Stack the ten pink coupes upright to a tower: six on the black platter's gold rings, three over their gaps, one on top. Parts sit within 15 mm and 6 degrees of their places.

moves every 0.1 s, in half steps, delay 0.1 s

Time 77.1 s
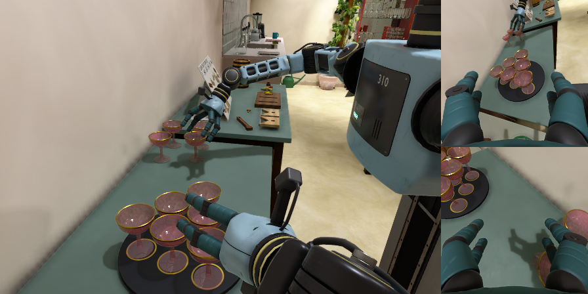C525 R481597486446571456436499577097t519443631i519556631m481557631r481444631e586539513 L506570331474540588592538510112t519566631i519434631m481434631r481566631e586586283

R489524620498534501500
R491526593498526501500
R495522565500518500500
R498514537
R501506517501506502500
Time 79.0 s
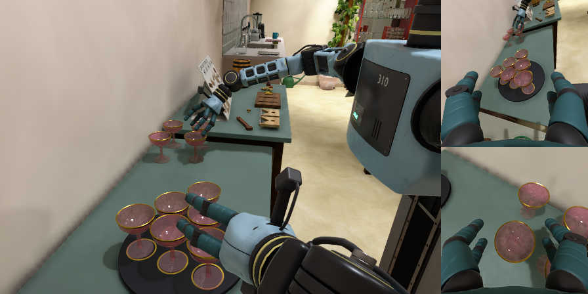C525 R478604511436571469456500590097t519443631i519556631m481557631r481444631e584542513 L506570331474540588592538510112t519566631i519434631m481434631r481566631e586586283

R489546493
R492532493
hold
hold
hold
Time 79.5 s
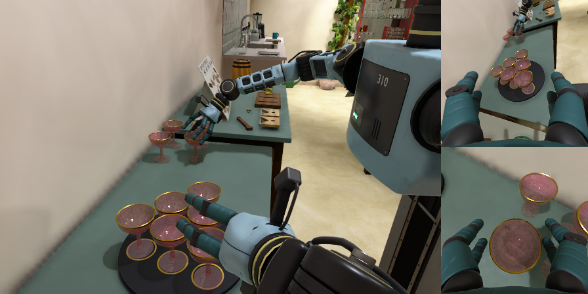C525 R476611510437571469456500590097t519443631i519556631m481557631r481444631e581545512 L506570331474540588592538510112t519566631i519434631m481434631r481566631e586586283

hold
Rt500506500i500490500m500489500r500505500
hold
Ri500495500m500496500r500505500
Rt500505500i500496500m500496500r500505500
Rt500505500r500505500
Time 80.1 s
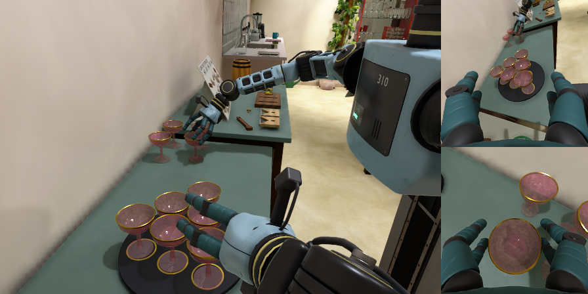C525 R476611510437571469456500590084t519449631i519549631m481549631r481448631e581545512 L506570331474540588592538510112t519566631i519434631m481434631r481566631e586586283

Rt500502500m500498500r500503500
Rt500506500i500490500m500490500r500510500
Rt500511501i500482500m500483500r500517501
R502492499t500512500i500480499m500480499r500520500
R502480499t500497500i500506500m500499500r500502500
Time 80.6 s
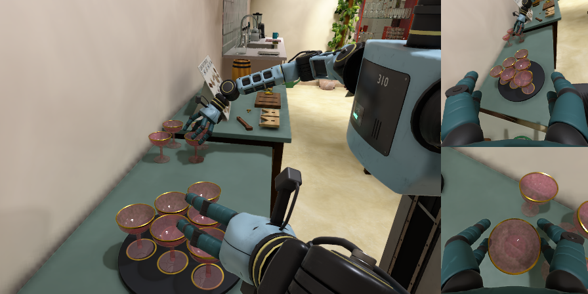C525 R476611510437571469456500590062t519459631i519537631m481546631r481453631e581545512 L506570331474540588592538510112t519566631i519434631m481434631r481566631e586586283

R501466489500498500500i500512500m500500499
R500450470500496500500m500499500
R497448457
R497454454500494500500
R497468464
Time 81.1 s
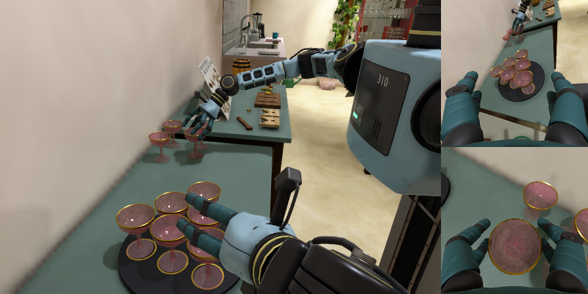C525 R475604506437571468455500589075t519454631i519545631m481548631r481452631e583542513 L506570331474540588592538510112t519566631i519434631m481434631r481566631e586586283

Rr500503501
Rm500496501
hold
R503498498r500504500
Rm500495500
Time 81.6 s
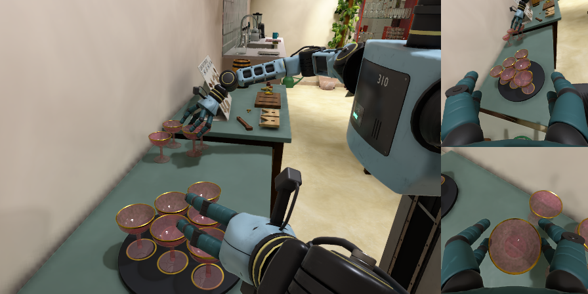C525 R475601503438571467454500589076t519454631i519546631m481548631r481452631e583542513 L506570331474540588592538510112t519566631i519434631m481434631r481566631e586586283

hold
Rr500504500
Rm500495500r500505500
R501494489
R500490470500498500500
R498480441500494500500m500494500
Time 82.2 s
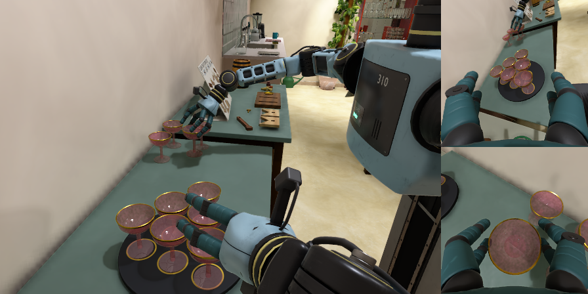C525 R475601502438571467453500588076t519454631i519546631m481547631r481453631e583542513 L506570331474540588592538510112t519566631i519434631m481434631r481566631e586586283

R494472411500492500500r500506501
R492464388500490500500
R492460375498488501500e480502497
R491458371498486501500m500494500e471506495
R491458368498484501500r500507500e464510493
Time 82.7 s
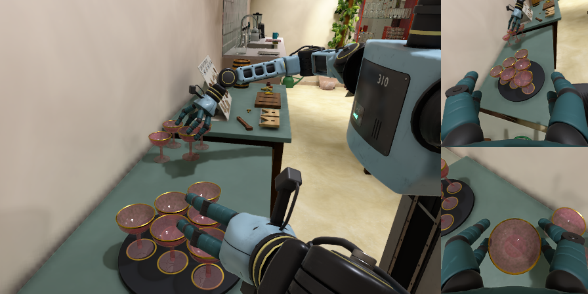C525 R473594479440571463447500585076t519454631i519546631m481547631r481453631e581542513 L506570331474540588592538510112t519566631i519434631m481434631r481566631e586586283

R491460368500482500500m500493500e457514490
R491458368500482500500
R491458368500482500500r500507500
R491456368498484501500
R493458369498484501500
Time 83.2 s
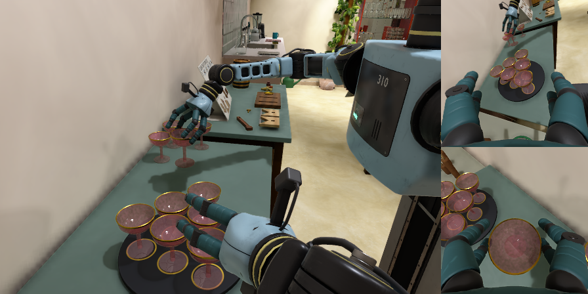C525 R471587455445571457438500579076t519454631i519546631m481547631r481453631e573544511 L506570331474540588592538510112t519566631i519434631m481434631r481566631e586586283

R494458368498482501500m500492501
R493458366498482501500
R493460366498482501500e420510456
R493464366500484500500
R493466366500484500500r500508501
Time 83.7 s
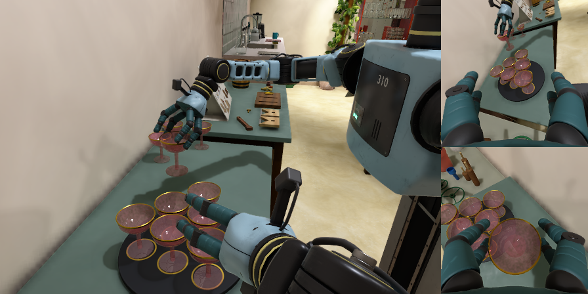C525 R469578425451571449429500570076t519454631i519546631m481547631r481453631e555548502 L506570331474540588592538510112t519566631i519434631m481434631r481566631e586586283

R493470366500484500500m500491501
R493474366498484501500
R494484368498486501500m500491500r500508500
R493496374500488503500m500491500e433504420
R496506390500490503500r500509500e446500430
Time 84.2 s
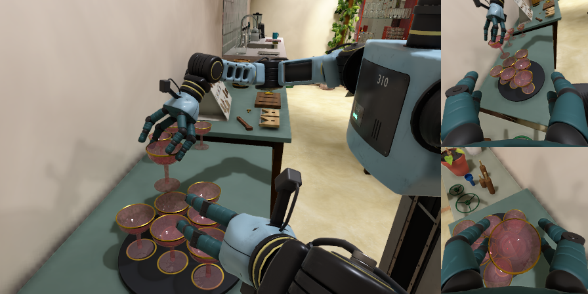C525 R467574400456571445422501563076t519454631i519546631m481547631r481453631e541550490 L506570331474540588592538510112t519566631i519434631m481434631r481566631e586586283

R497512414498492501500m500491500e460504442
R498518441
R497522467
R498526484
R499528496m500490500r500510500
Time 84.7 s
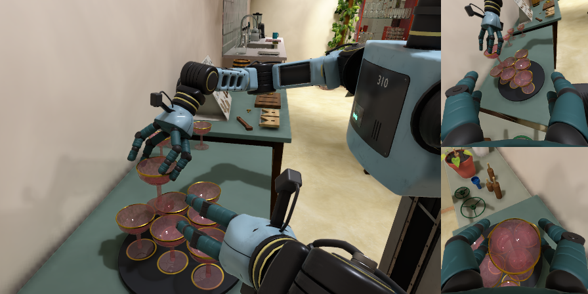C525 R466578385458571443420500559076t519454631i519546631m481547631r481453631e533551478 L506570330474540588592538510112t519566631i519434631m481434631r481566631e586586283

R499526498
R501520502
R501512502
hold
hold
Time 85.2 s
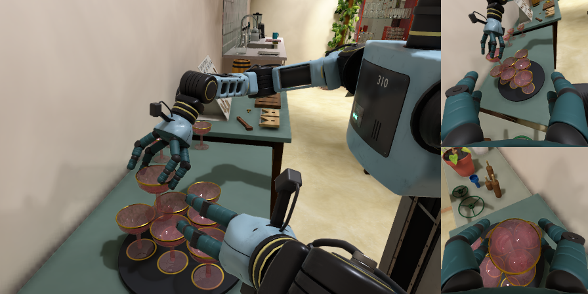C525 R466582385458571443420500559076t519454631i519546631m481547631r481453631e534553478 L506570330474540588592538510112t519566631i519434631m481434631r481566631e586586283

hold
hold
Rm500489500
hold
R504500505r500511501
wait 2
Rr500511500
hold
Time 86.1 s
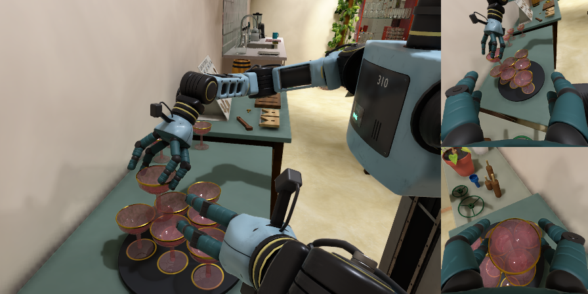C525 R466582385458571443420500559076t519454631i519546631m481547631r481453631e534553478 L506570330474540588592538510112t519566631i519434631m481434631r481566631e586586283

hold
Rt500493500i500508500m500497501r500503501
Rt500490500i500511500m500501502r500499502
Rm500503502r500497502
Rm500504501r500496502
Rm500505500r500495501
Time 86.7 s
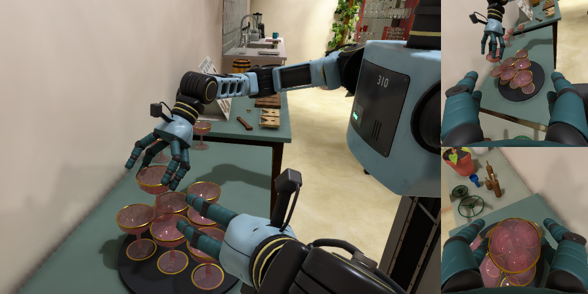C525 R466582385458571443420500559095t519444631i519556631m481550633r481450633e534553478 L506570331474540588592538510112t519566631i519434631m481434631r481566631e586586283

Rm500506499r500494499
Rr500495498
Rm500504499
hold
hold
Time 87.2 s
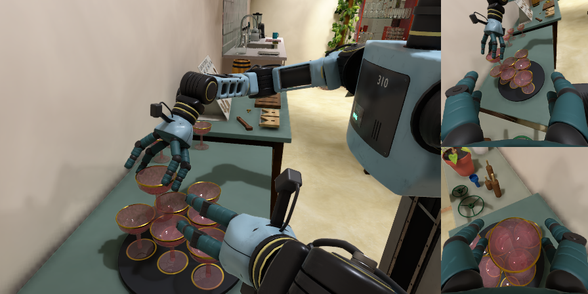C525 R466582385458571443420500559096t519444631i519556631m481556632r481444631e534553478 L506570331474540588592538510112t519566631i519434631m481434631r481566631e586586283

R501480502
R502462506
R500446526501506502500
R495440552501512502500
R490448586500520503500
R486462612498524501500e536476560
